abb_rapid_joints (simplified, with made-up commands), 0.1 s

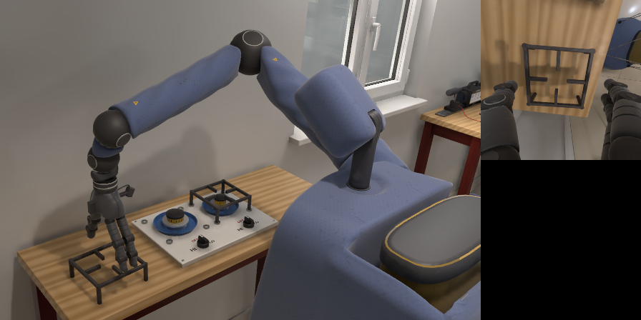R joints 119 -1 -109 100 -65 25 8, 638 224 95, 1 0 -100, -100 -8 -1, 152, tips 0 -92 176, 15 90 178, -15 91 178. Torso joints 623. Base. Camera -397 716 871, 67 -62 -41, -65 -75 6
MoveAbsJ [119.1,-1.4,-109.2,100.3,-65.3,24.6,7.6], v10, fine, tool0;
g_MoveTo 152.3;
Set_thumb [0.0,-92.4,176.3];
Set_index [15.2,90.1,178.1];
Set_middle [-15.2,90.8,178.1];
Set_torso [622.6];
Set_base [0.0,0.0,0.0];

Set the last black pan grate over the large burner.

MoveAbsJ [118.6,-1.2,-109.3,100.6,-64.9,23.8,7.8], v60, fine, tool0;
Set_thumb [0.0,-92.3,176.4];
Set_index [15.2,90.0,178.2];
Set_middle [-15.2,90.7,178.2];
